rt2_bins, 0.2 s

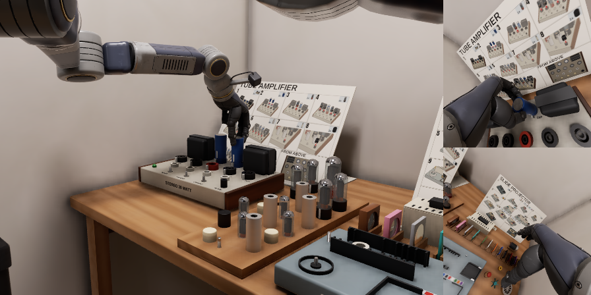R 482 -312 332, 0 0 -100, 100 0 0, 96, tips 15 -12 123, 21 106 124, 4 106 125, -13 107 122, -28 104 102. L 673 365 124, 1 2 -100, -96 -27 -2, 28, tips 16 -24 124, 24 -67 126, 7 -66 126, -10 -43 56, -22 -41 51. Base. Camera -147 -355 342, 71 67 -22, 69 -73 0

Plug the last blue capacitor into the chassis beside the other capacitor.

0 128 128 128 128 128 128 0 128 128 128 128 128 128 128 128 128 128 128 128 128 128 128 128 128 128 128 128 128 170 128 131 128 128 126 127 128 126 128 128 128 128 128 128 128 128 128 128
